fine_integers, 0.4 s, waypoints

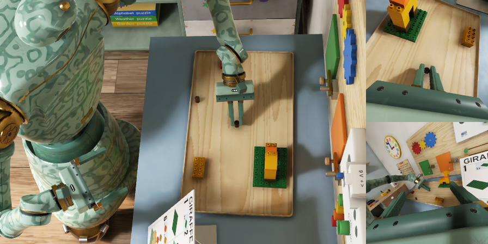R 443 -178 978, 48 88 -7, 86 -48 -17, 110. L 576 208 745, 35 -52 -78, -84 -55 0, 14. Base. Camera 1046 -554 2356, -33 37 -87, 84 53 -10
44256,-17837,97844,-16675,-8107,-14069,11000,57635,20781,74513,23731,-12850,8416,1440,0,0,0

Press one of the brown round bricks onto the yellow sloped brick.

44273,-17843,97831,-16672,-8110,-14073,11000,57700,20770,76643,23730,-12852,8414,0,-3,-1,1
